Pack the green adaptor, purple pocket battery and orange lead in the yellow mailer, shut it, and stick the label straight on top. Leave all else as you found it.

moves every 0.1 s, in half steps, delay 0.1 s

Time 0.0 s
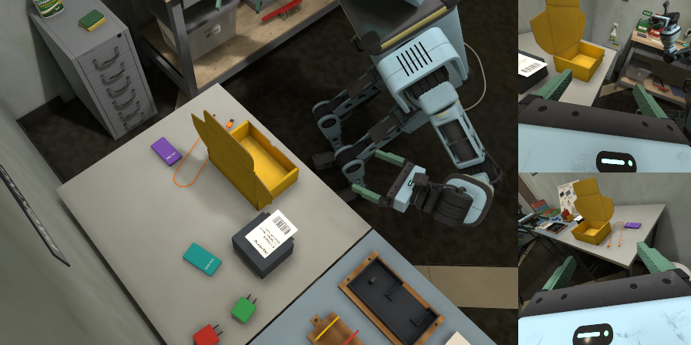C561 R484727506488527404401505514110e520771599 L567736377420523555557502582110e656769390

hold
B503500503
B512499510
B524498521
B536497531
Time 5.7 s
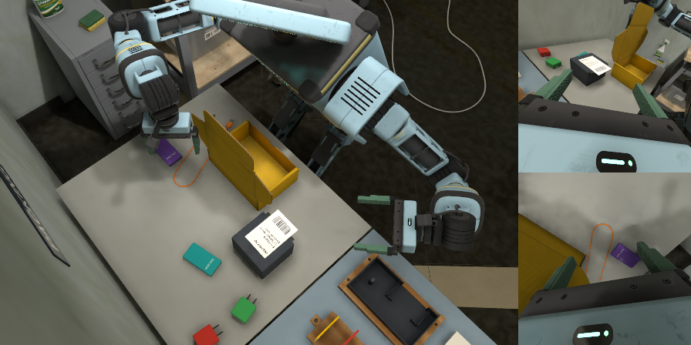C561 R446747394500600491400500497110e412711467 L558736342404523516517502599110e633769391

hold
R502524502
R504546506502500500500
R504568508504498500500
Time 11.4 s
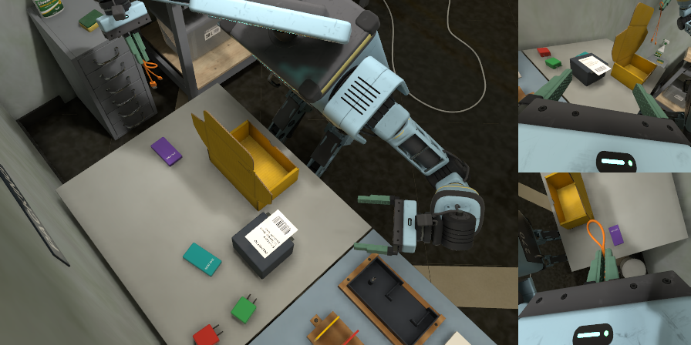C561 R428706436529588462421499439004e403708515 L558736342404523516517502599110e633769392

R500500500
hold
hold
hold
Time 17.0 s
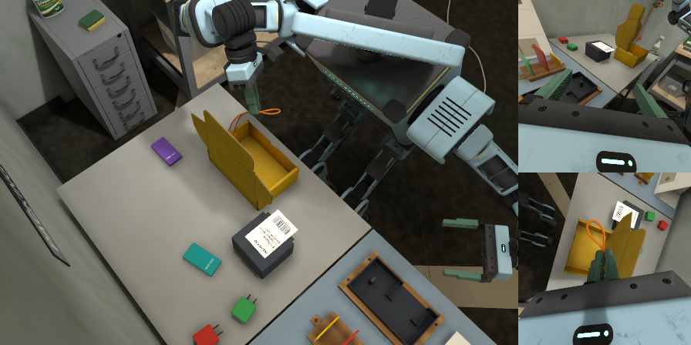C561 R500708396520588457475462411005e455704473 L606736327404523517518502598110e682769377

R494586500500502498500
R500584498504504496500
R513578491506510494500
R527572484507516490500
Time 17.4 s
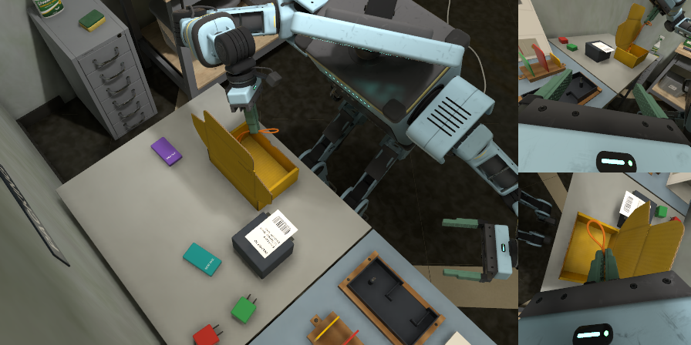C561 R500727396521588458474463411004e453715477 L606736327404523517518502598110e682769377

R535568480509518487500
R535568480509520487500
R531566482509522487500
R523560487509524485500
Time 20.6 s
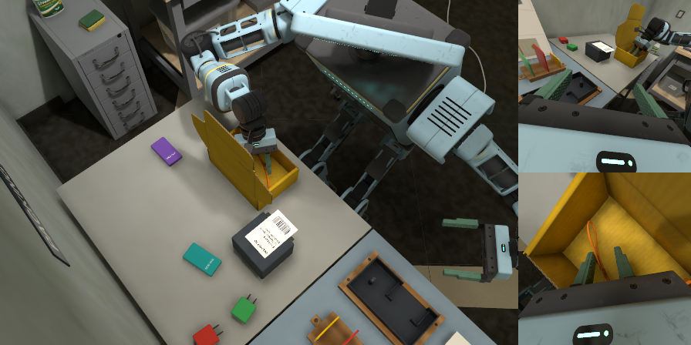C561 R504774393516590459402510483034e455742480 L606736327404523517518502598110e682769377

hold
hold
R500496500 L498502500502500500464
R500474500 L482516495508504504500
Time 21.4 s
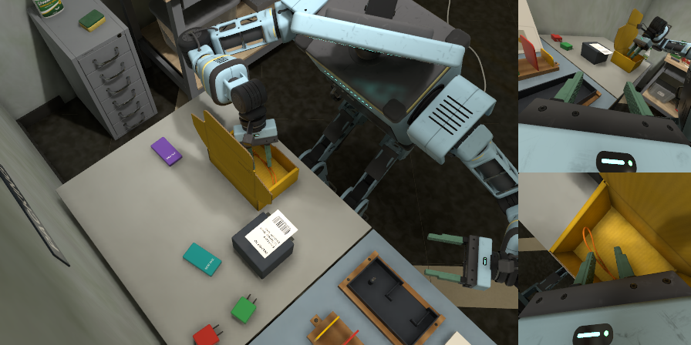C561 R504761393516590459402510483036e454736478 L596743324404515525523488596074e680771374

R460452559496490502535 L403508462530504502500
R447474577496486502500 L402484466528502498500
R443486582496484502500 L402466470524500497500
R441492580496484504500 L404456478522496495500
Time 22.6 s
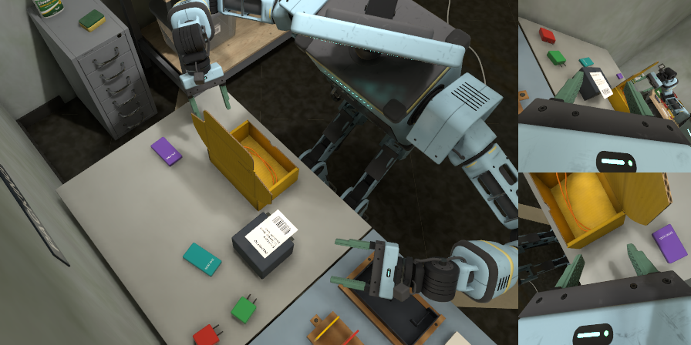C561 R468752429525587458411503455078e458728525 L541730318404519522509448585074e664739332

R439510490498488502500 L437512524503490482500e444514471
R437510482498488502500 L435518524503488480500e436518472
R426510472498484502500 L429530524502486474500e422522471
R414508463498482502500 L425538523500484470500
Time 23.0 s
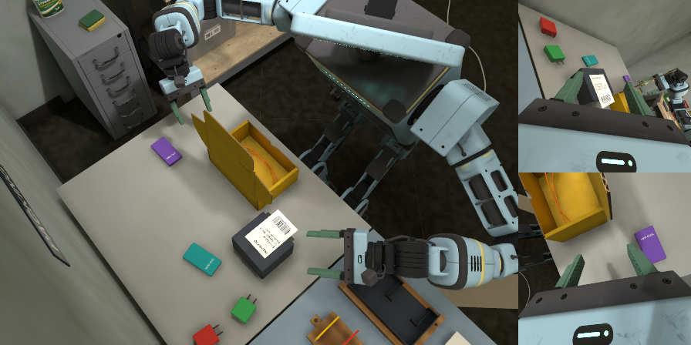C561 R454754426528587459416501446078e457730522 L527733323406532514494446584074e653741326

R409510457498480500500 L427546515498480468500
R413506457498480500500 L434548506496480468500
R430506466498484502500 L442546496496480468500
R450504475498488502500 L447544487496480466500
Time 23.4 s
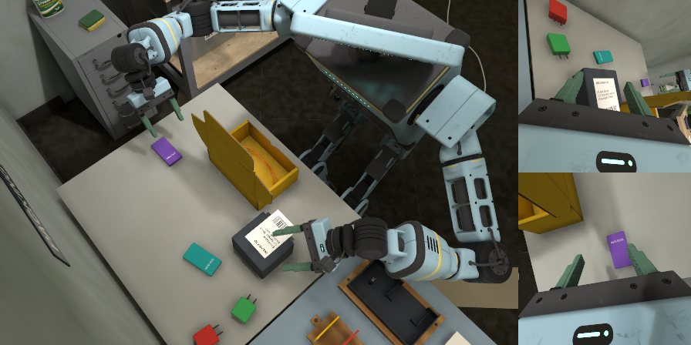C561 R435756417534586463425501434078e453732505 L511743325415553501470451582074e631746321

R473502488500494502500 L453540479496482466500
L456536471496482468500
L462530464494482468500
L469524458494482468500
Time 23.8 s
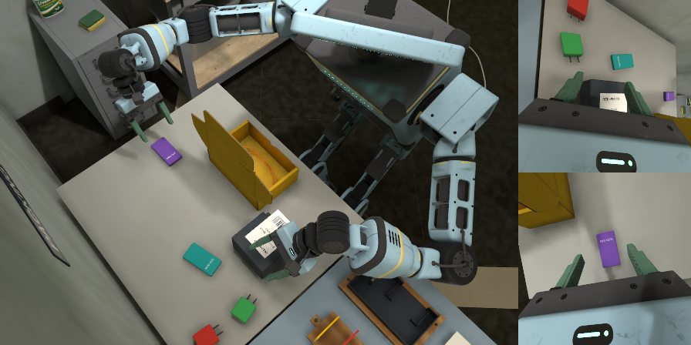C561 R430756415535587464428500431078e452731497 L501752320432572488447463577074e610745320

L473518452494482468500
R500500498 L477514449494482468500
L483508449494482468500
L487506449494482468500
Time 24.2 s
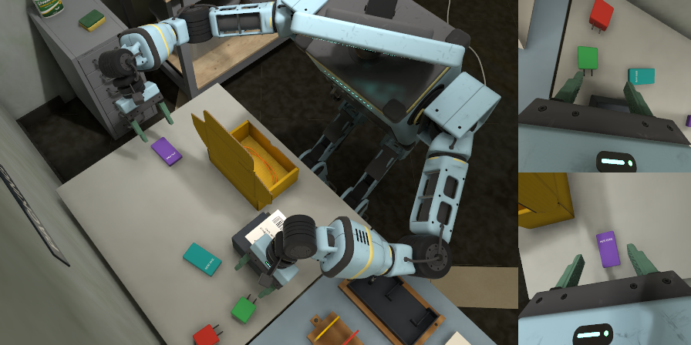C561 R430756415535587464428500431078e452731497 L495756309454586477431481569074e594739322

L489510449494482468500
L489522453496484472500
L490538467497492484500
L493546478498496494500
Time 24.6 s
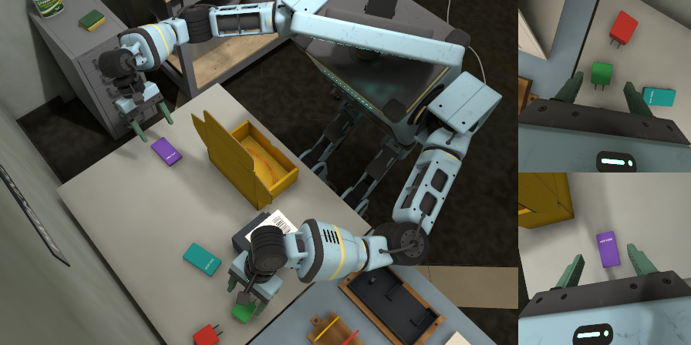C561 R430756415535587464428500431078e452731497 L492759299476593471420499561074e579731327

L497532490
hold
hold
hold
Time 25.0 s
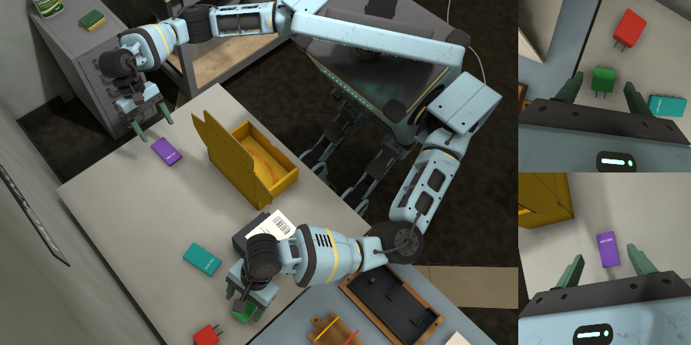C561 R430756415535587464428500431078e452731497 L492765297478593470420500560074e577732328

L496508494500496500500
L493516488500490500500
L494526492500492500500
L498534498
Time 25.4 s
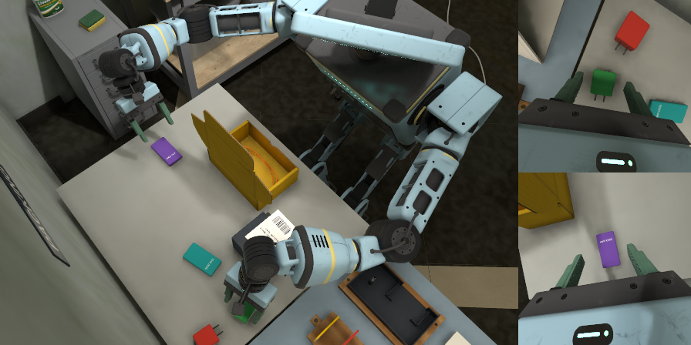C561 R430756415535587464428500431078e452731497 L491767296479593469417500556074e576733329

L500536500
L500532500
L500520500
hold
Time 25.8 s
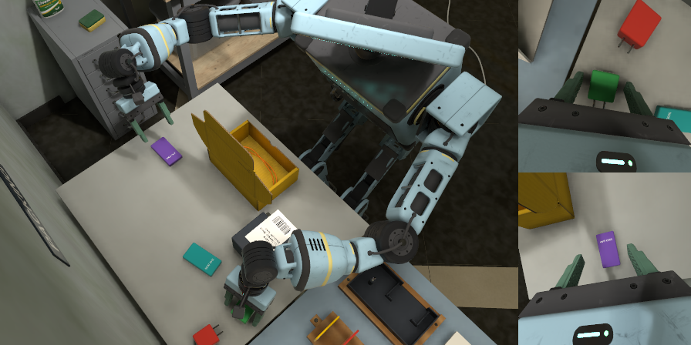C561 R430756415535587464428500431078e452731497 L491774296479593469417500556074e576736330

hold
L500498498500500500460
L500498498500500500460
L500500500500500500460
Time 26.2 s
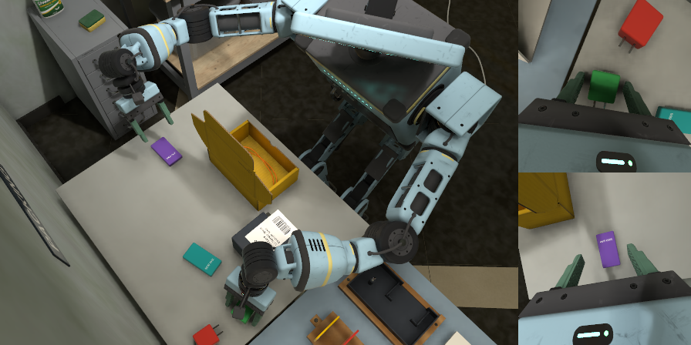C561 R430756415535587464428500431078e452731497 L491774295479593469417500556063e576736330

L500500502500500500460
L500500500500500500490
L500500500500500500490
L500500500500500500490
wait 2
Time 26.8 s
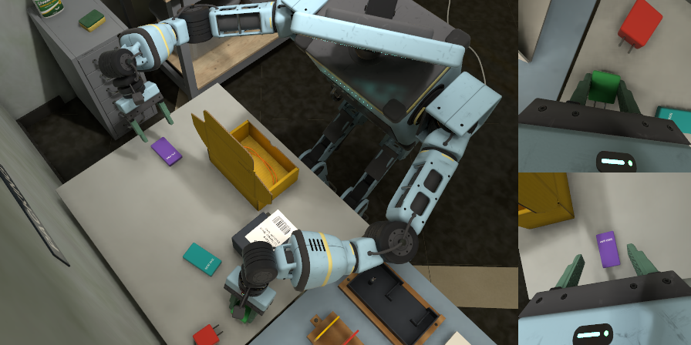C561 R430756415535587464428500431078e452731497 L490774296479593469417500556045e576736330

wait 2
L500474500
L500446502500502502500
L501420516498508508500
L504412532499516514500
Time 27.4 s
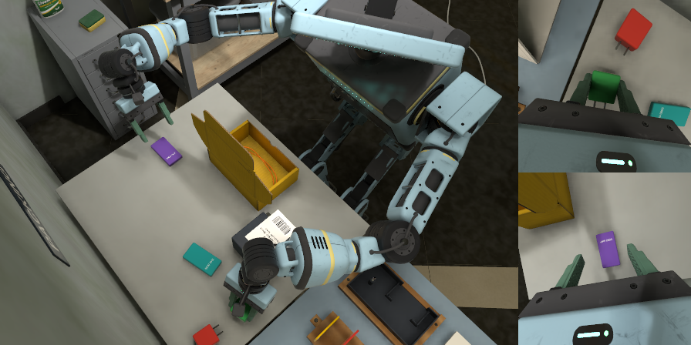C561 R430756415535587464428500431078e452731497 L491767296477592469418499557045e576734329

L511410545499522518500
L520416557501524520500
L528424564501524518500
L534428568499524516500
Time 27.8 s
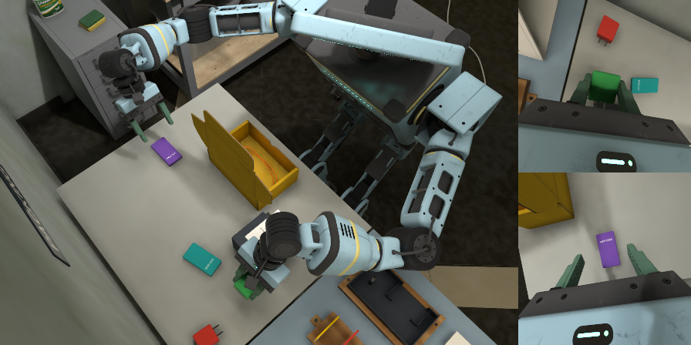C561 R430756415535587464428500431078e452731497 L494748307460588473429489569045e585731324

L538434572499522514500
L541440576501520512500
L541444580501520510500
L541448582500520508500
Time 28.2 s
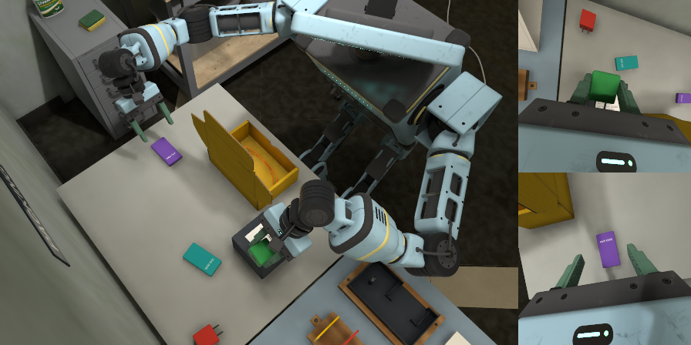C561 R430756415535587464428500431078e452731497 L503733323447582479443483580045e595730320

L543454586500520506500
L542458590500518504500
L540464592500518502500
L536472596498518500500e490476501
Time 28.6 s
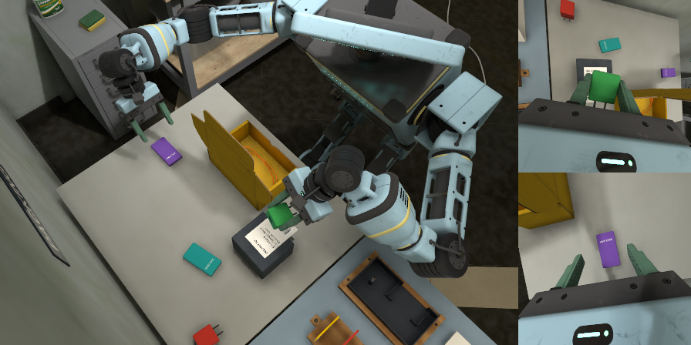C561 R430756415535587464428500431078e452731497 L512723342441579486455482587045e598727319

L526484601498516498500e486458501
Re498494504 L518494605500514498500e473458510
L504506604500514496500e457462515
L490518601498512492500e441462522
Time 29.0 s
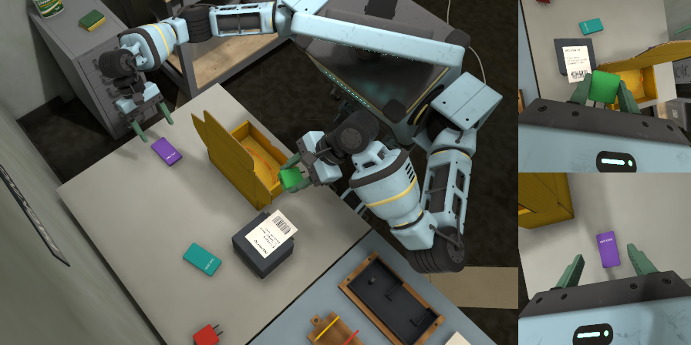C561 R430756415534587464428500431078e452730497 L518721364440580491465484592045e595720319

L474532594497512490500e428476530
L461540589497512490500e418494539
L451546577495510488500e417500545
L444550570495508488500e421506549
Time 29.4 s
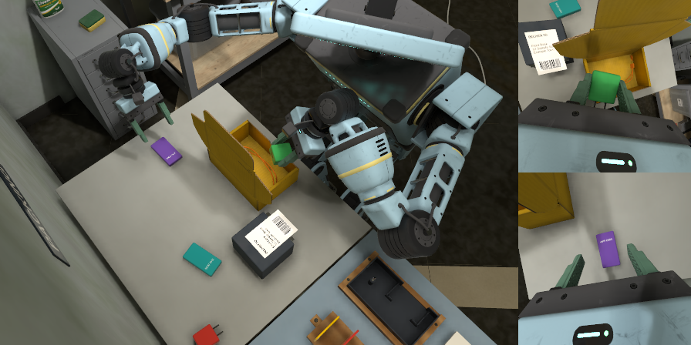C561 R430756415535587464428500431078e452730497 L511728384446584494473489595045e579715326

L440552562495508486500e425504555
L435554558495508484500
L431552554495506484500
L433550550495504484500
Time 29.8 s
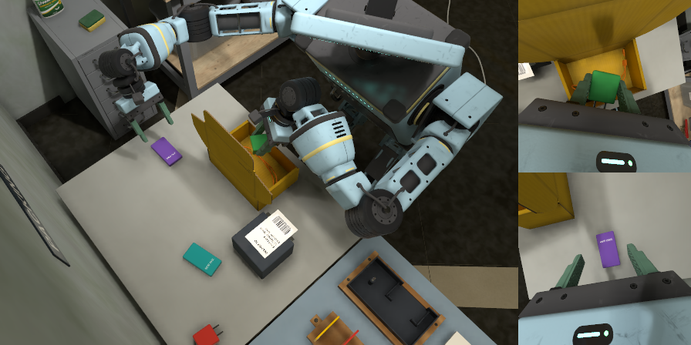C561 R430756415534587464428500431078e452730497 L497740397456590494477496597045e563716338

L444540539495504488500
L458530529498502494500
L477516513500502498500
L492504504
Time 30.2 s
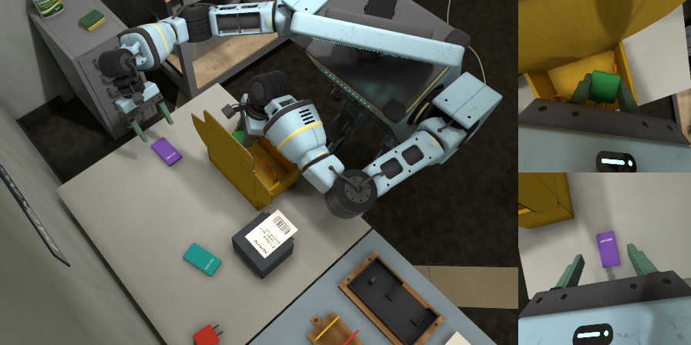C561 R430756415535587464428500431078e452730497 L486748405463593492479500598045e552717350

L500500500500500500500
hold
L500500500500498500500
L502510500500492500500
L504520500500482500500
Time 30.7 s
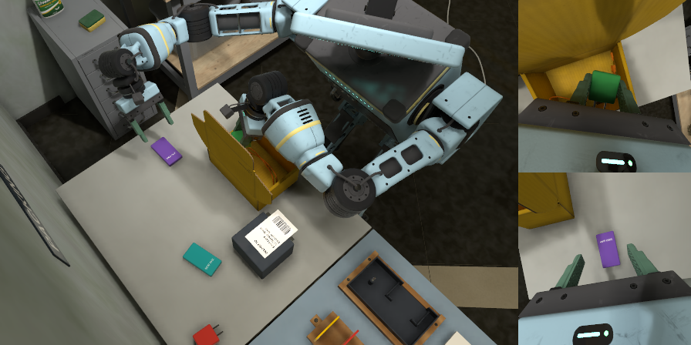C561 R430756415535587464428500431078e452730497 L486748405463593492478500598045e551718351

L506530502500474500500
L506538502500468500500
L506548500498466500500
L504556496498466500500
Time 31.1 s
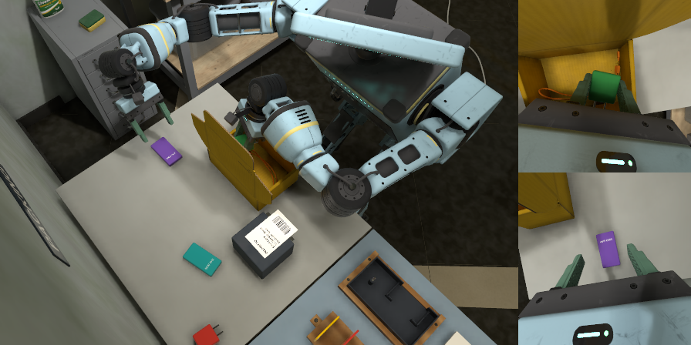C561 R430756415535587464428500431078e452730497 L487756406466593484458500591045e550720352

L500562494500472500500
L498566492500478500500
L500556494500488500500
L502540498500496500515
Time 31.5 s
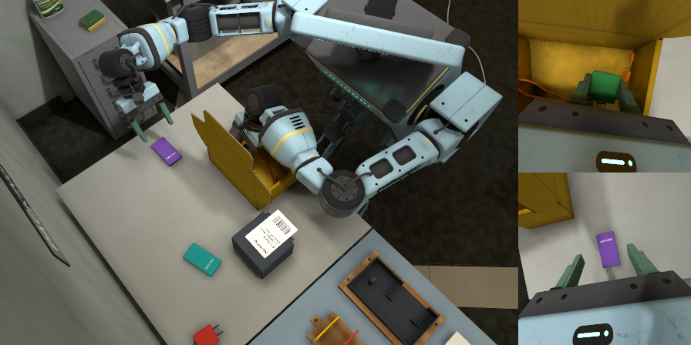C561 R430756415535587464428500431078e452730497 L487770404470593478441500581045e549727355

L500520500
hold
L500500500
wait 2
L500474500
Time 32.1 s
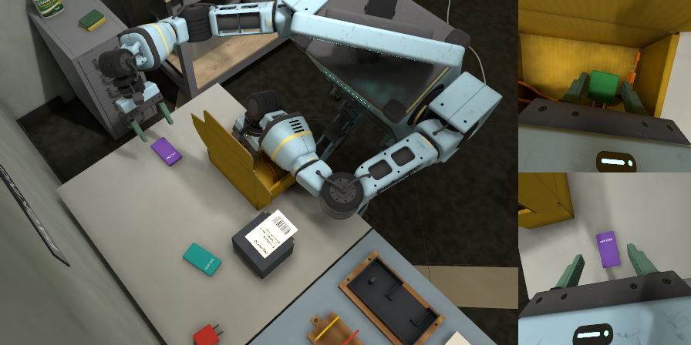C561 R430756415535587464428500431078e452730497 L487774404470593478441500580060e549730355

L500444500
L498418500e496438498
L502406496e500420496
L519412481500508504500e520430471
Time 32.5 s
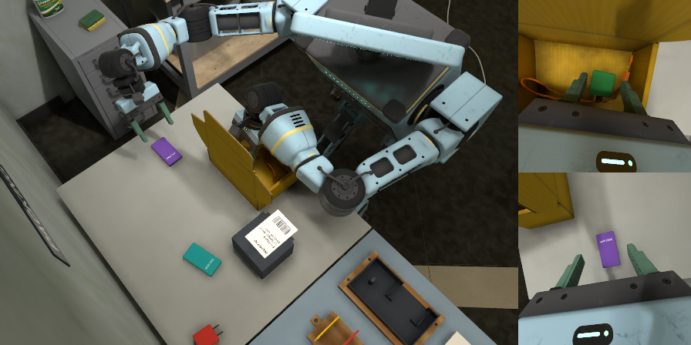C561 R430756415535587464428500431078e452730497 L487763404470593478441500581060e548723355

L540430461498518506500e546436441
L555444447498526508500e566450426
L562452440499530510500
L566458438499530510500
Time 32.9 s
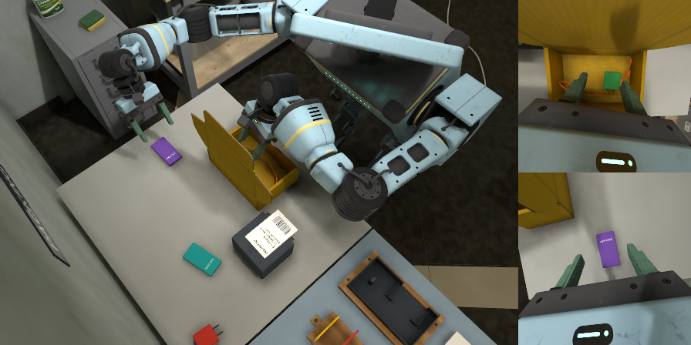C561 R430756415535587464428500431078e452730497 L494746397463591481451499587060e557709344

L566460438497530510500
L566456440497530510500
L566458440499530510500
L566458438499530512500
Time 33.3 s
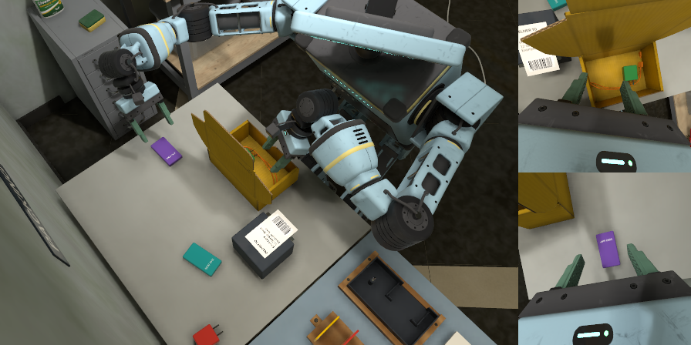C561 R430756415535587464428500431078e452730497 L509737383451587488473498596060e577708328

L566456438497532512500
L566456440497532510500e616524467
L563458442499530510500
L553466451498524508500
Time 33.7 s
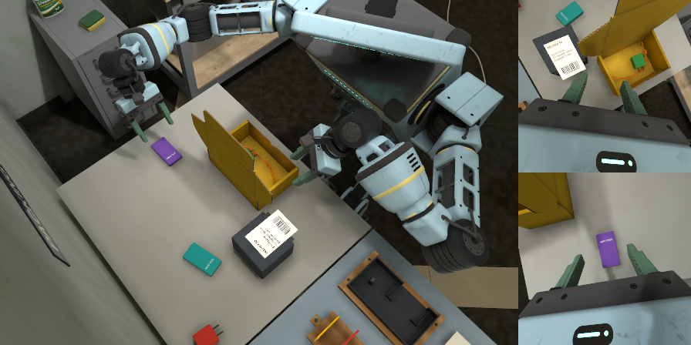C561 R430756415535587464428500431078e452730497 L524727370442582499496499600060e603712318

L540474463498518506500
L521486483498510504500
L506496494
hold
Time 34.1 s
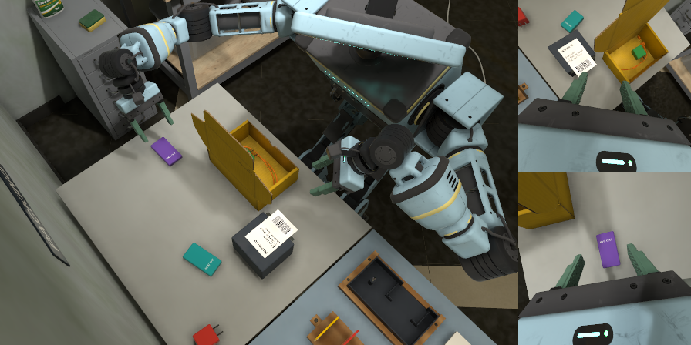C561 R430756415535587464428500431078e452730497 L533722362439579506510500599060e620715316

hold
hold
hold
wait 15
R502504500
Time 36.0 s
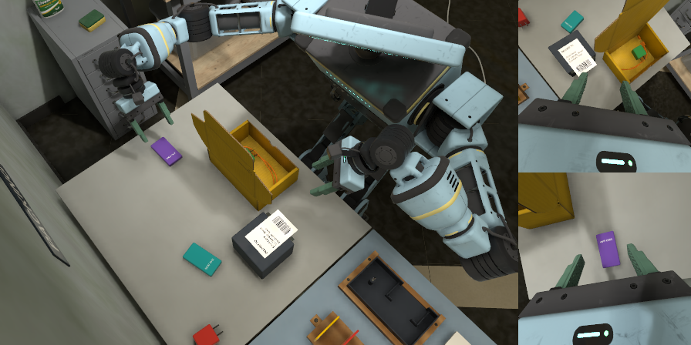C561 R430756415535587464428500431078e452730497 L533722362439579506510501599060e620715316

R504524496
R507546492
R509556489
R507552492
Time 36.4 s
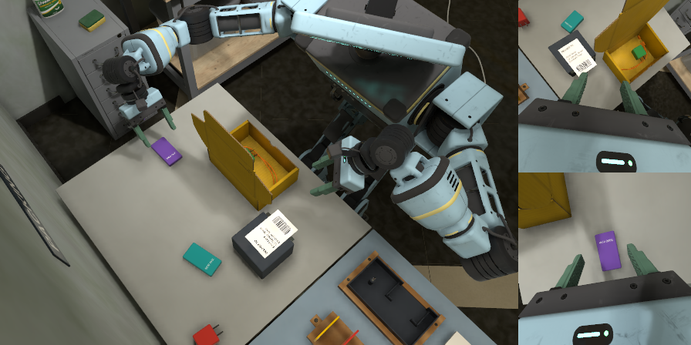C561 R432763414535587464428500431078e452732498 L533722362439579506510501599060e620715316

R504530496
R502510498
hold
R500500500
R500502500
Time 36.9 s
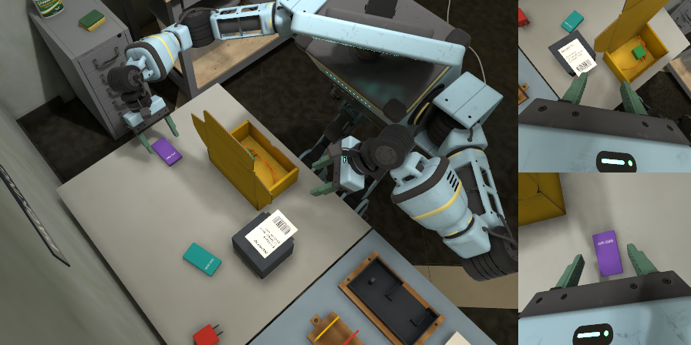C561 R433768413535587464428500431078e453735498 L533722362439579506510501599060e620715316

R500520496500498500500
R502538494
R502546496
R500540498
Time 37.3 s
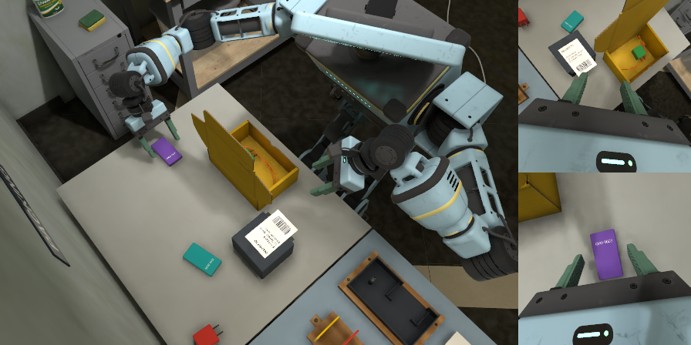C561 R433774412535587464428500430078e453737497 L533722362439579506510501599060e620715316

R500524500
hold
hold
R500500500500500500460
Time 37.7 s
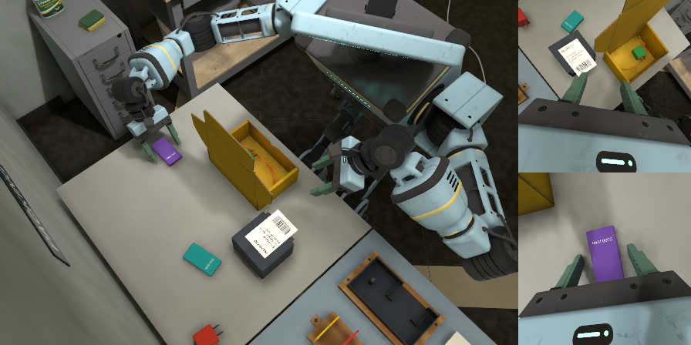C561 R433778412535586464428500430078e453739498 L533722362439579506510501599060e620715316

R500500500500500500460
R500500500500500500460
R500500500500500500460
R500500500500500500490
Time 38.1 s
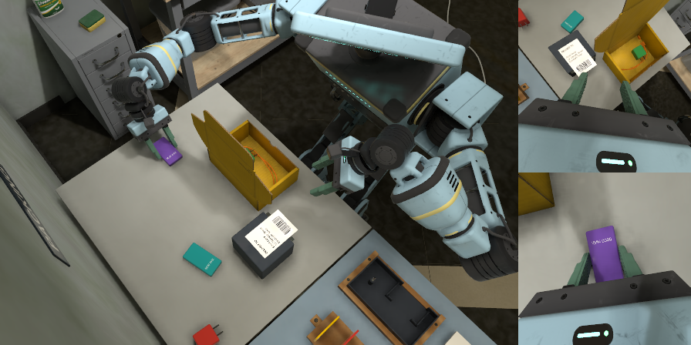C561 R433778412535586464428500430049e453739498 L533722362439579506510501599060e620715316

R500500500500500500490
R500500500500500500490
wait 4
R502472502
R508446507
R530440530
R554450557
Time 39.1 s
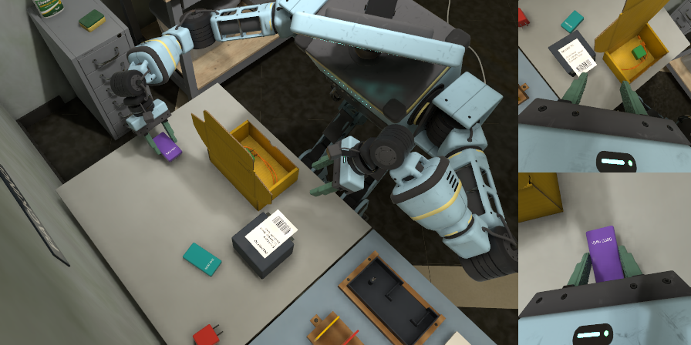C561 R434771413535587464428500430049e453737498 L533722362439579506510500599060e620715316

R568458568498502500500
R578462563498502498500
R587460551498502498500
R592456532498502498500
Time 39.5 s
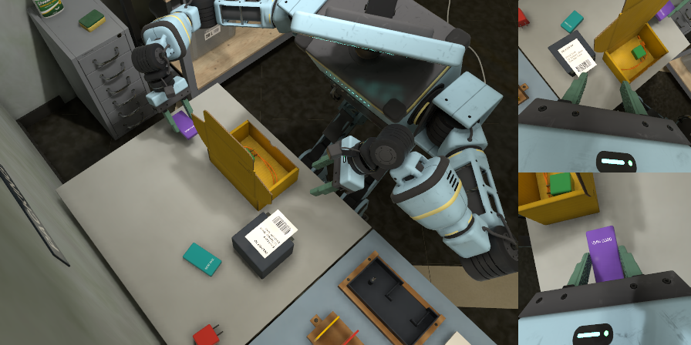C561 R450762427534586462427499431049e456734516 L533722362439579506510500599060e620715316

R595452508498502498500
R595452486500502498500
R594458468e486490469
R593464454e481492447
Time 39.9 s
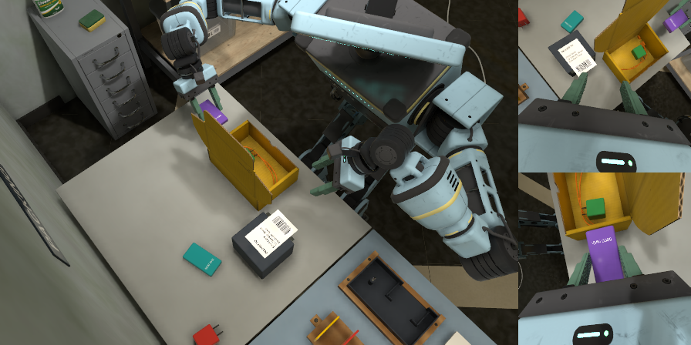C561 R470752428533586461426499433049e457731523 L533722362439579506510501599060e620715316

R591474444
R586484437502502500500
R580496427
R573504419502500500500
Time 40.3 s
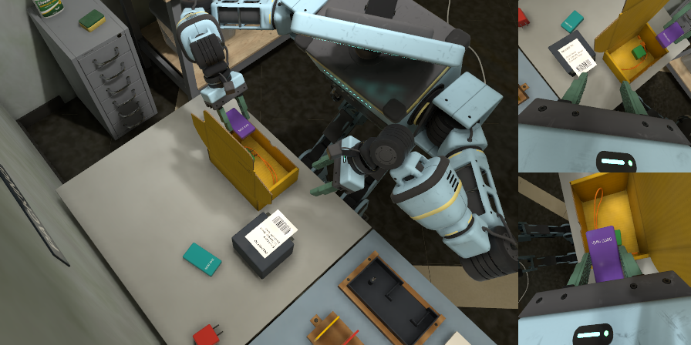C561 R489747415533586462425499433049e453730507 L533722362439579506510501599060e620715316

R565512414
R555518412e506504399
R541520423
R527516442
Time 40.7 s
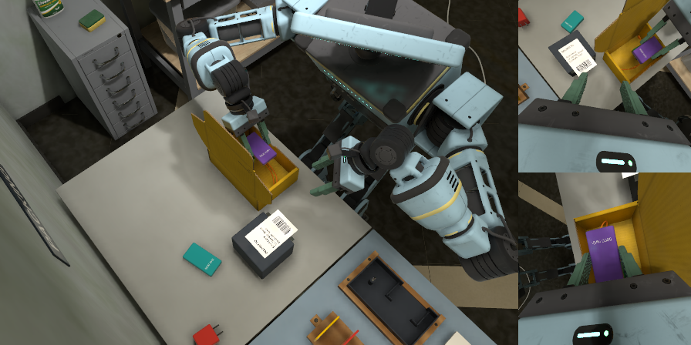C561 R503750397533587463426500433049e452731483 L533722362439579506510501599060e620715316

R512508469
hold
hold
hold
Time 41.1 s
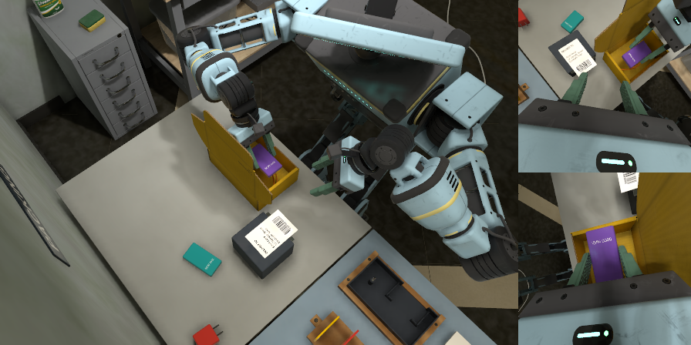C561 R506752391533587463426500433049e454732475 L533722362439579506510501599060e620715316

R500500500
hold
R500512502
R500534504500498500500
R498554504
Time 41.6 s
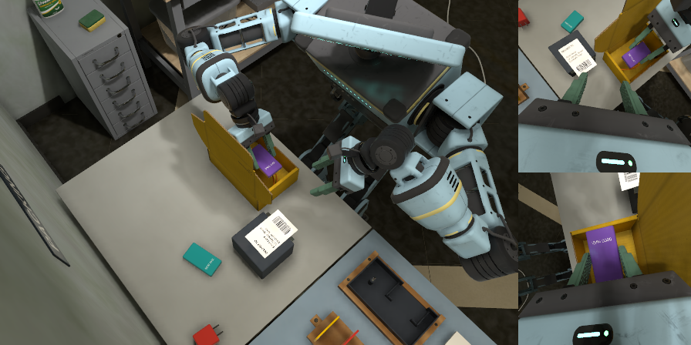C561 R506754391533587463426500433049e454733476 L533722362439579506510501599060e620715316

R498568502
R498572500
R500568500
R500556500
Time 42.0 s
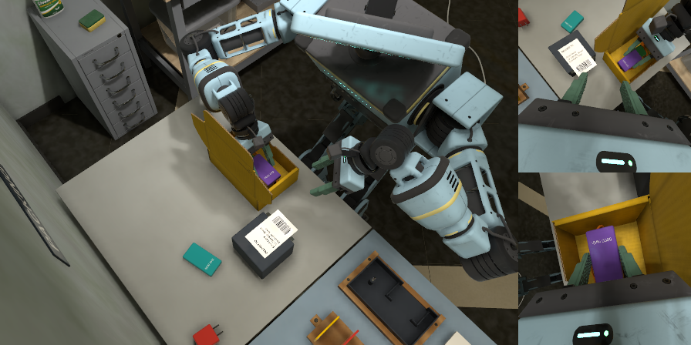C561 R506768391534586463426500433049e455741479 L533722362439579506510500599060e620715316

R498544500
R498528500500500500515
hold
hold
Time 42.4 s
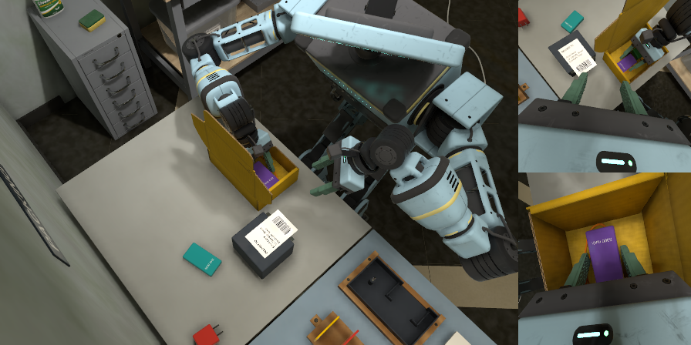C561 R505776391534586463426500432063e456746481 L533722362439579506510501599060e620715316

hold
hold
hold
hold
